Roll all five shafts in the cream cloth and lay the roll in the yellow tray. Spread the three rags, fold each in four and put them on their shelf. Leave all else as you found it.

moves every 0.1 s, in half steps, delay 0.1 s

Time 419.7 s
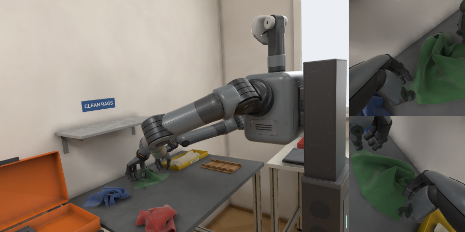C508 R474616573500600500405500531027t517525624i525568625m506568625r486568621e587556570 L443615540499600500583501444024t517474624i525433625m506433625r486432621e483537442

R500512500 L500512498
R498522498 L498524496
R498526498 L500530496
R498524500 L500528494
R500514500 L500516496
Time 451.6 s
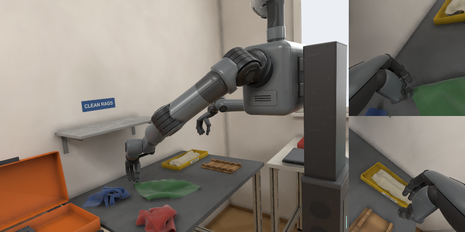C508 R537576603500600500422500563027t517525623i526569625m506568624r485569621e647537580 L440615541500600500539500408020t517472623i525433626m506437624r486436621e491531448

Lm500496500
hold
L500498500
L500494500
L500494500
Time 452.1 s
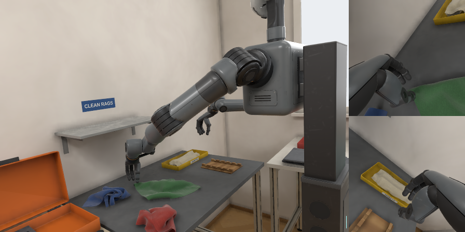C508 R537576603500600500422500563027t517525623i526569625m506568624r485569621e647537580 L440615541500600500539500408027t517475623i525431625m506431624r485431621e491531448

hold
hold
R495506484 L502490496500502500500e492490492
R487514465 L504482492e489484484
R482522445500502500500 L504472490500504500500e489484478
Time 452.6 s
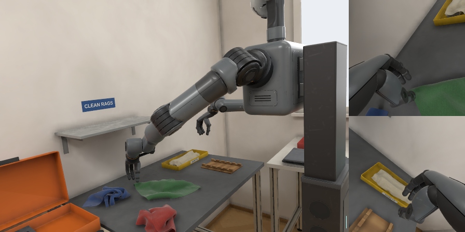C508 R536577600500600500422500563027t517525623i526569625m506568624r485569621e645538579 L440613540500600500538500408027t517475623i525431625m506431624r485431621e490529446

R477526433502504500500 L507468484500506500500e489482474
R473528425502506500500 L513468475500508500500
R473530423500506500500 L520474465500510500500
R475532423500504500500 L524484459500512500500
R473530423500504500500 L526490457500514500500
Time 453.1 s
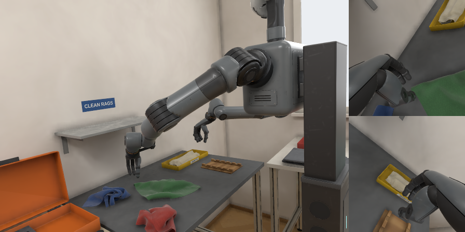C508 R530584582500600500425500566027t517525623i526569625m506568624r485569621e638547572 L444606533499600500532501405027t517475623i525431625m506431624r485431621e488523435

R473530423500506500500e465526472 L528496455500512498500
R473530423 L526500455500512498500
R473530425500504500500 L526502455500512498500
R475530425500506500500 L528502455500512500500
R475530423500506500500 L528502455500510500500
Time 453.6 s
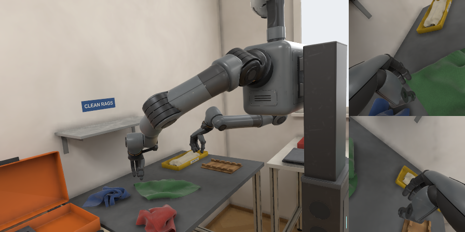C508 R522593561500600500428500570027t517525623i526569625m506568624r485569621e628554563 L451605521500600501520501402027t517475623i525431625m506431624r485431621e489518423

R475532423500504500500 L528504455500510500500
R475534425500504500500e461516464 L528508455500512500500
R475536427500506500500e461514464 L528512457498512498500
R477542431500506500500 L528518461498510498500
R481548433500504500500 L526522465500508500500
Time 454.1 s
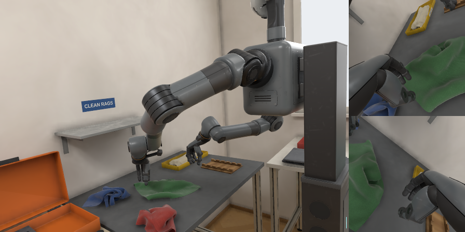C508 R516602540500600500432500573027t517525623i526569625m506568624r485569621e617559551 L458607509500600500510500400027t517475623i525431625m506431624r485431621e490513414

R487552437500504500500 L523524473500506500500
R488552445500506502500 L517524479500504500500
R492542460 L513518487500504500500
R495528472498502500500 L508514492
R497514486 L504506496
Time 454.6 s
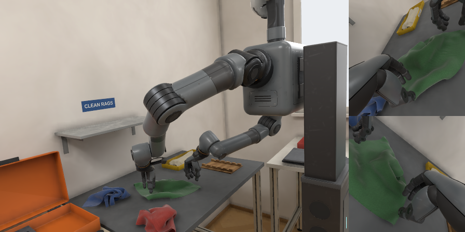C508 R512615526500600501435499576027t517525623i526569625m506568624r485569621e612561542 L463613503499600501505501400027t517475623i525431625m506431624r485431621e492514412

hold
hold
hold
R500510504 L500514504
R498520506 L500528508
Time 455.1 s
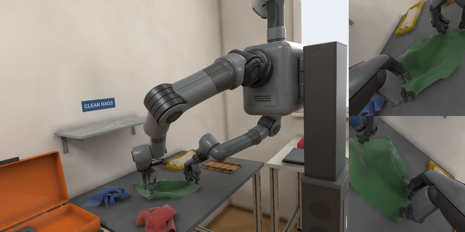C508 R512617525500600500436500576027t517525623i526569625m506568624r485569621e611561541 L464616503499600500505500400027t517475623i525431625m506431624r485431621e492515412

R498524504 L500532508
R498520502 L500528506
R500512502 L502516502
L500504500
hold
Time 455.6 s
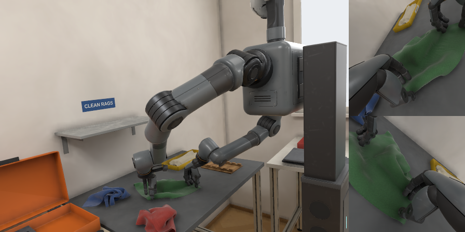C508 R511621525500600500435500576027t517525623i526569625m506568624r485569621e611561541 L464621504500600500505500400027t517475623i525431625m506431624r485431621e492519415

hold
L500502500
R500508500 L500508500
R500514500 L502514500
R500514500 L500512500
R502514500 L500510500
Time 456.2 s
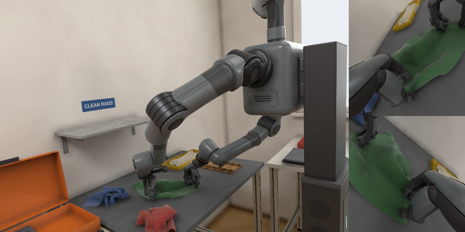C508 R511622525499600500435499576027t516525623i525569625m506568624r485569621e611561540 L464622504499600501505501400027t517475623i525432625m506431624r485431621e492520416

R502512500 L500512500
Rt501500501 Li500499500
Rm500501501
hold
Ri500499499 Li500497500
Rt502499500
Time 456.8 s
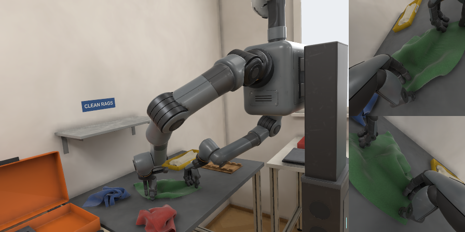C508 R511622525500600500435500576026t516526623i525568624m506569625r485569621e611561540 L464622505499600501505501400026t517474623i525432624m506431624r485431621e492521416

Li500497501
Rt502498500
Rt501502500i500500501m500497500r500498500 Lt500498500i500499501m500502500r500503500
R502510500t501504500i500498501m500495500r500496500 Lt500496500i500503500m500504500r500505500
Ri500496500m500495500r500496500 Lm500504500r500506500
R500510502t500504500i500495500m500495500r500495500 Lt500496500m500505500r500506500
Rt500504500i500495500m500495500r500495500 Lt500496500i500503500m500505500r501506500
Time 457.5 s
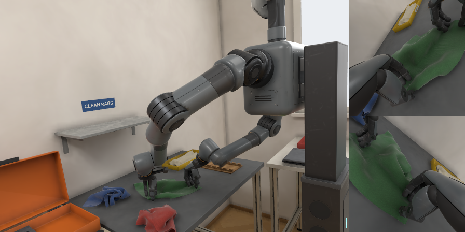C508 R511622525500600500435500576018t516529623i525564625m506562624r486563621e611561540 L464622505499600501505501400019t516471623i525435624m506437624r486438621e492521416

Ri500495500m500495500r500495500 Li500503501m500505500r501506500
Rt500504500i500495500m500495500r500495500 Lt500495500m500505500r501506500
Rt500504500i500495500m500495500r500495500 Lt500495500i500504500m500505500r501506500
R502512502t500504500i500495500m500495500r500495500 Lt500495500i500505500m500505500r501506500
Rt501505500i499495500m500495500r500495500 Lt500495500m500505500r501506499
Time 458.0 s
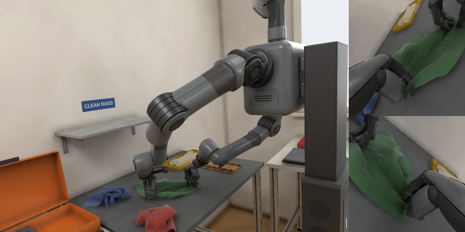C508 R511622525499600500435500576006t516533623i524557625m506555624r487556621e611561540 L464622505499600502505502400008t516466624i525440624m506444625r487447622e492521416

R502510502t501505500i499495500m500495500r500495500 L498510494498500498500t500495500i500504500m500505500r500505499
Rt501505500i499494500m500495500r500495500 L498512494t500495500i500505500m500505500
Rt500505500i499494499m500495500r500495500 Lt501494500i500505500m500506500r500502500
Rt500506500 Lt501493500i499506500m500506500
Rt501513496i499492497m500496498 L500512494t500498499i499506499m500501499
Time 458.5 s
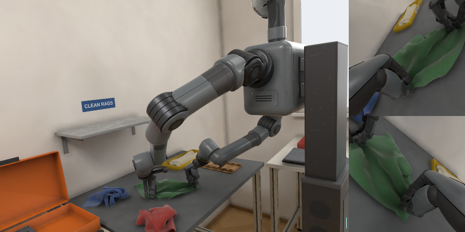C508 R511621525499600500435500576000t516536625i524551625m506550625r487549621e611561540 L464622505500600502505502400000t517462625i524446625m506449626r487452621e492520416

Rt503525490i499485494m500492496 Li499507499
Rt505534484i498479491m500489494 L500512494t501488496i500505498m500506497
Lt502476492i499511495m500509496
Rm500489494 Lt504466486i499517492m500512495
Lt505465483i498519491m500512494
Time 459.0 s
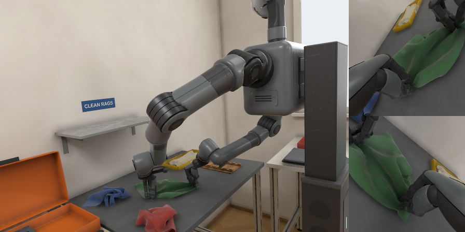C508 R511621525500600500435500576000t515538624i524549625m506549625r487548621e611561540 L464622505500600501505501400000t517459624i524447625m506449626r487453621e492520416

hold
hold
hold
hold
hold
R502512502
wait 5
R502510502
hold
hold
R502512502
hold
hold
R500498502 L502498496
R498482502 L504482496498496500500
R494458504 L506460502498492500500
R496440508500498498500 L512444505498490500500
